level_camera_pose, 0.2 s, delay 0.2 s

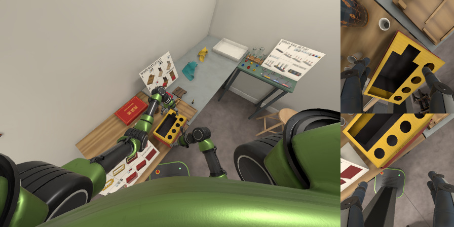R 76 785 202, -8 98 18, 94 1 33, 126, tips 0 -74 146, 12 73 147, -12 73 147. L -4 823 445, 2 99 -13, 99 -3 -11, 113, tips 0 64 149, 12 -66 149, -12 -66 149. Base. Camera 1783, 0 88 47, 100 0 0
R519696301492598518594501533126t500500500i500500500m500500500 L499706361502599487599497489113t500500500i500500500m500500500 B500500500

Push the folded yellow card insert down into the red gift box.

R522694298493598518594501534126m500501500 L500706342500600499584500446123t500505498i500497498m500497499
